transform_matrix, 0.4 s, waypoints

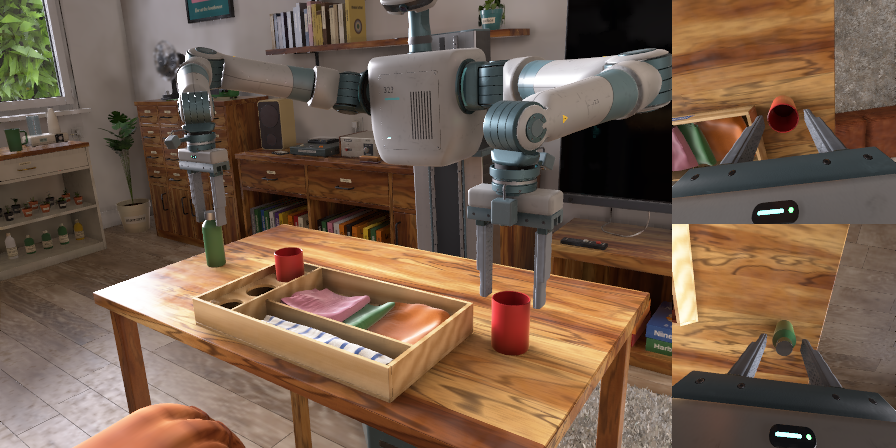R 641 -265 117, 0 0 -100, 0 -100 0, 64. L 642 478 94, 0 1 -100, 0 100 1, 74. Base. Camera 1425 802 460, -73 -63 -28, -64 77 -6
right matrix: 1.000 -0.005 -0.001 0.641 -0.005 -1.000 0.002 -0.265 -0.001 -0.002 -1.000 0.117; gripper: 0.064
left matrix: -1.000 0.000 0.000 0.642 0.000 1.000 0.006 0.478 0.000 0.006 -1.000 0.094; gripper: 0.074
base: 0.000 0.000 0.000

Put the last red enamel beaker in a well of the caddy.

right matrix: 1.000 -0.005 0.001 0.641 -0.005 -1.000 0.004 -0.265 0.001 -0.004 -1.000 0.078
left matrix: -1.000 -0.001 0.002 0.642 -0.001 1.000 0.006 0.478 -0.002 0.006 -1.000 0.067
